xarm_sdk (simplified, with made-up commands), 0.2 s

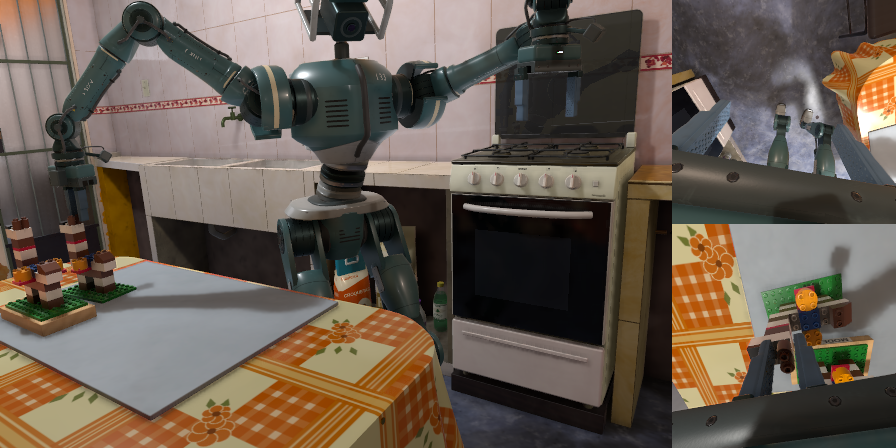R -46 -673 194, 0 -1 -100, 77 64 0, 22. L 515 213 374, 0 0 -100, 0 -100 0, 110. Base. Camera 1267 -522 411, -91 35 -23, 37 93 -6
right.set_servo_cartesian([-45.9, -673.3, 194.4, -179.7, 0.3, 129.4])
right.set_gripper_position(171)
left.set_servo_cartesian([514.8, 213.1, 373.6, 179.9, 0.0, 0.0])
left.set_gripper_position(850)
base.move(0.0, 0.0, 0.0)

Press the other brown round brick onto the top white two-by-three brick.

right.set_servo_cartesian([-45.9, -673.5, 200.9, -179.7, 0.3, 129.4])
left.set_servo_cartesian([514.9, 212.9, 373.5, 179.9, 0.0, 0.0])
